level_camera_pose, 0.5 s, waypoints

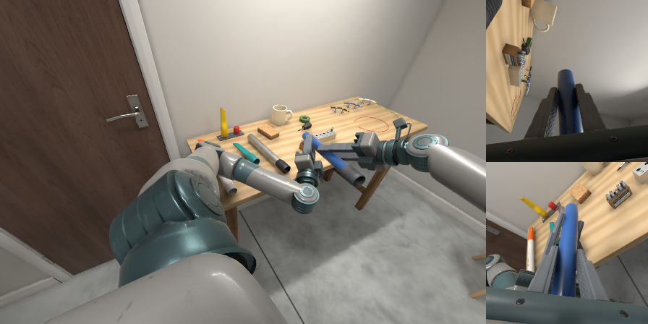R 277 401 522, -57 49 66, 69 73 5, 31. L 254 416 605, 29 -13 95, -46 -89 2, 31. Camera 1392, 0 65 76, 100 0 0
R569600381443549566569573505031 L563604401529487595454411502031

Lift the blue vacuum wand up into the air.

R569600381442549566569573506000 L560606399529487595454411502062
